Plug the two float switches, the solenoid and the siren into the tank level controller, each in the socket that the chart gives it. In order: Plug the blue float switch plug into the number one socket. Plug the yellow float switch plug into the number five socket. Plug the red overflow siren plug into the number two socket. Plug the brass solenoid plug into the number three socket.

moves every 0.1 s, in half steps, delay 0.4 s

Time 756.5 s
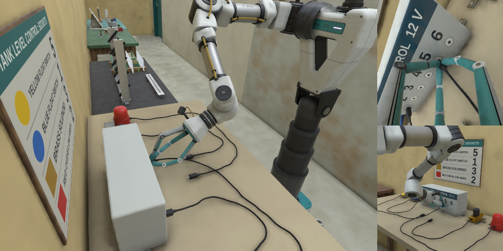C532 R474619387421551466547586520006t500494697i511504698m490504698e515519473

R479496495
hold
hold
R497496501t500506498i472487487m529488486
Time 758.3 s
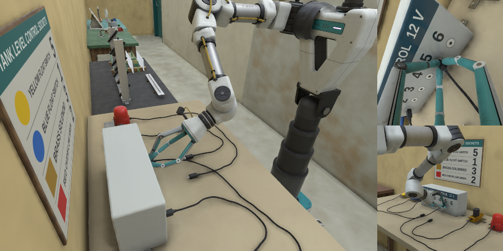C532 R473619387421551466547586520009t500493698i511505698m488505699e515519473

Rt500491501
Rt500493501i502502501m498502501
hold
R504494499t500498500
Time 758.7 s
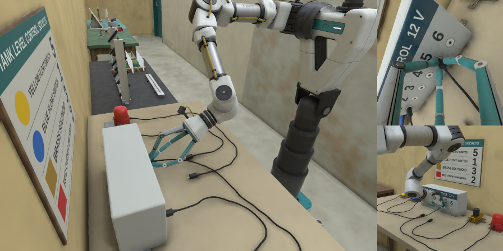C532 R474619387421551466547586520014t500491698i513506699m486506699e515518473

R514480503t500499500
R530464504501500498500m500501500
R556454505501502496500
R579452504i500501500e508464490
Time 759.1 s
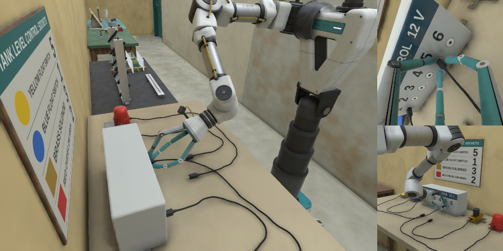C532 R474619387421551466547586520026t500481699i517509700m482509700e515518473

R603464502502502494500e511474474
R617478499504502495500e516486461
R624502497504504495500e518510449
R622522496504504495500e519526441
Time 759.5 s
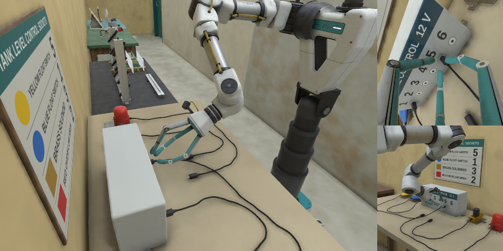C532 R480614388421552467548585520027t500480699i517509700m483510700e515515474

R605542496
R584556495501502496500
R554558498501502496500
R530552498
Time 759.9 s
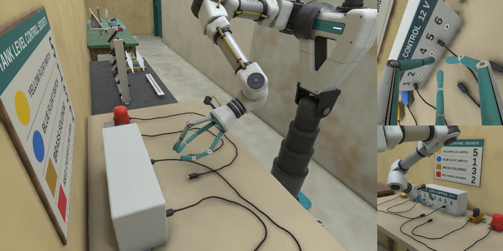C532 R496610388422554468550584521027t500480699i517510700m483510700e518512469

R513534498
R506516500
hold
hold
